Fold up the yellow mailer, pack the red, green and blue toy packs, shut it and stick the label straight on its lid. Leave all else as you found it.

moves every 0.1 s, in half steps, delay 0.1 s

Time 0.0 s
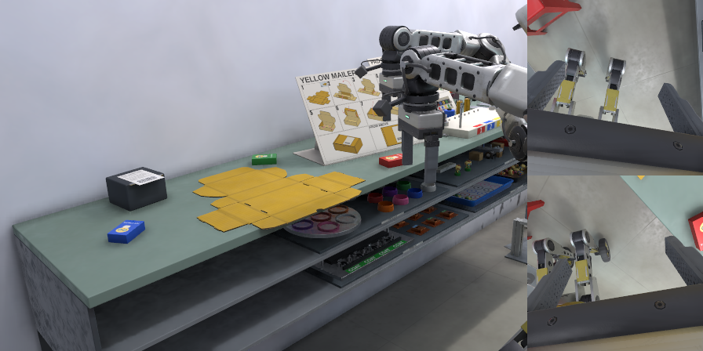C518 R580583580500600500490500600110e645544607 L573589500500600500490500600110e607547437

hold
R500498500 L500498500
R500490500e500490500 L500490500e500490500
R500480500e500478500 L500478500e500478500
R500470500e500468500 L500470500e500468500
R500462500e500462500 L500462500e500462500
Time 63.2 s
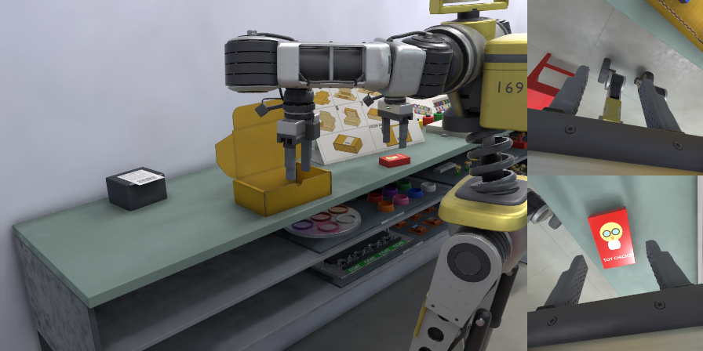C518 R592611630500600500461500592069e662539634 L514595524496600501555501583060e495525457

Le501502496
hold
L500500500500500500500
L500500500
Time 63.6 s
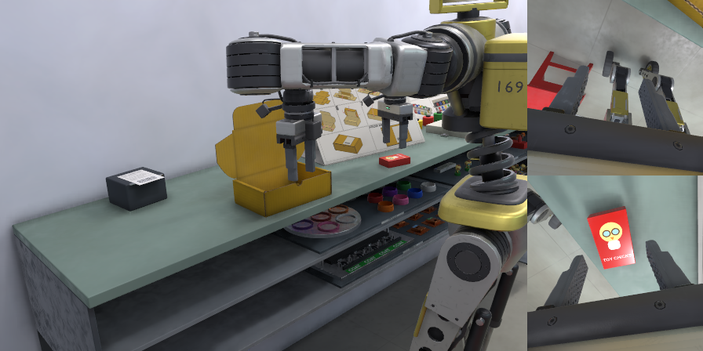C518 R592611630500600500461500592069e662538634 L515594522500600500560500580060e496526454

hold
R500502500
R500518498
R499536496
R499548496
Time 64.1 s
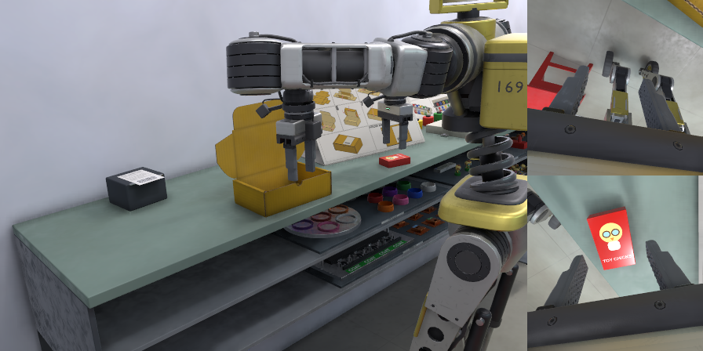C518 R592612630500600500461500592069e662539634 L515594522500600500560500580060e496526454

R500550498
R500542500
R500530500
R500516500
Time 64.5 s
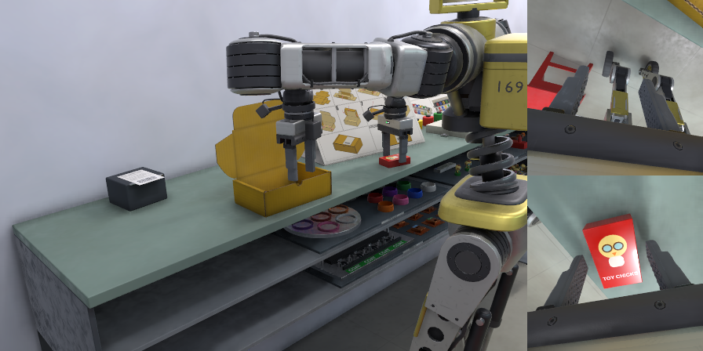C518 R592622629500600500461500592069e659542635 L515594522500600500560500580060e496526454

hold
hold
R500500500500498500493
hold
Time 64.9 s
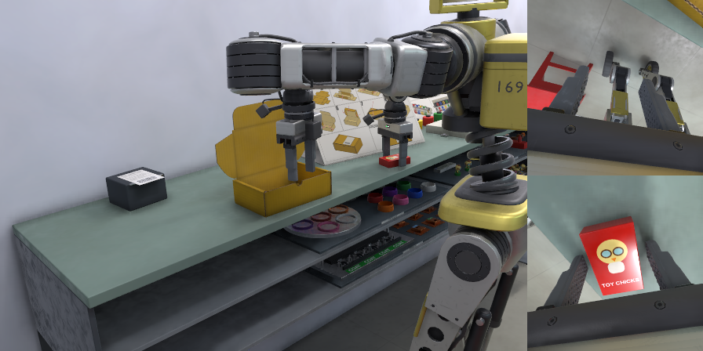C518 R592625629500600500461500592069e659542635 L515594522500600500560500580060e496526454

R500500500500500500493
R500500500500500500493
R500500500500500500493
R500500500500500500493
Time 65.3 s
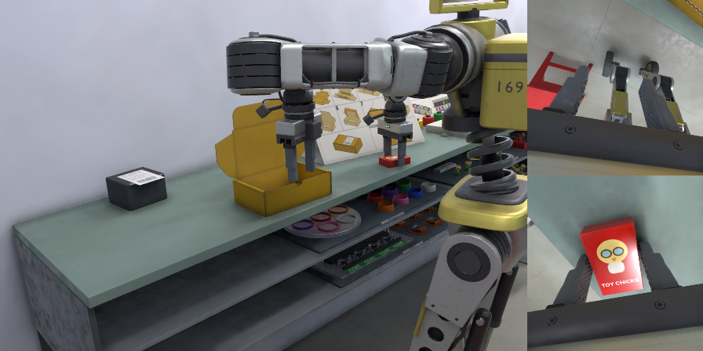C518 R592625629500600500460500592055e659542635 L515594522500600500560500580060e496526454

R500500500500500500493
hold
hold
R500500500500500500493
R500500500500500500504
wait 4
R500470500
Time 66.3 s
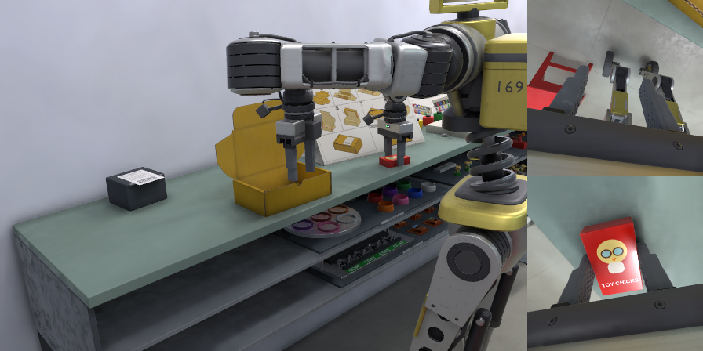C518 R592625629500600500460500592048e659542635 L515594522500600500560500580060e496526454

R495440497500504500500
R471432482500516500500
R443442463500528498500
R421458447500538498500
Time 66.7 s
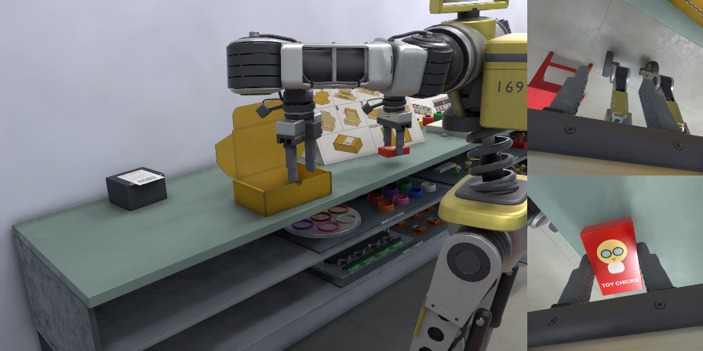C518 R590615628499600500465500594048e659541635 L516594522500600500560500580060e496526454

R409472440500546500500e398510522
R406478436500548500500
R404478435500548500500
R404480435500550500500
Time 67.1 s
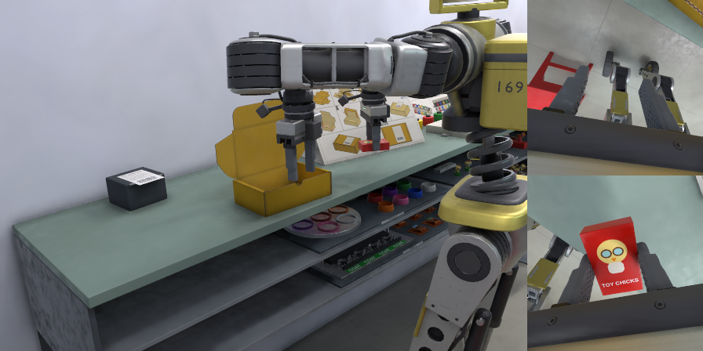C518 R571607615500600500496500600048e638543640 L515594522500600500560500580060e496526454

R405482437500550502500
R404488435500550502500
R404494435500548500500e388506467
R404498435500548500500e393504458
